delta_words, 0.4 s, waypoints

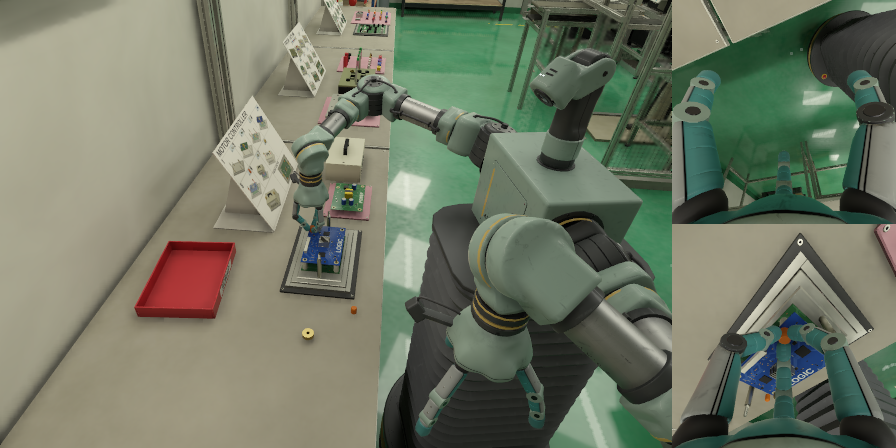R -58 745 960, 0 100 0, 100 0 9, 9, tips 0 -12 146, 12 6 146, -11 6 146. L 183 512 311, 0 100 0, -7 0 100, 142, tips 0 82 147, 71 -41 147, -71 -41 147. Base. Camera 823, 1 61 79, 100 -1 0

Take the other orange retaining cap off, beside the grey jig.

R up 5 near 1 cw 1 close 9t500513493i483490489m515491490 L right 0 tipaway 0 B500500500
